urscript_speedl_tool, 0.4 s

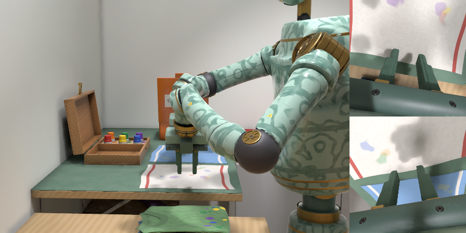R 41 341 1496, 2 97 23, -100 0 6, 30. L 33 345 1283, 2 94 33, 100 0 -6, 30. Base. Camera 399, 0 15 99, 100 0 0

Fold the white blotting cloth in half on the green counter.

speedl(in_tool([0.021, 0.001, 0.087, 0.01, 0.00, 0.04]), a=5) # right
rq_move(186) # right
speedl(in_tool([-0.026, -0.008, 0.086, -0.02, 0.00, 0.05]), a=5) # left
rq_move(185) # left
set_base([0.000, 0.000, 0.000])
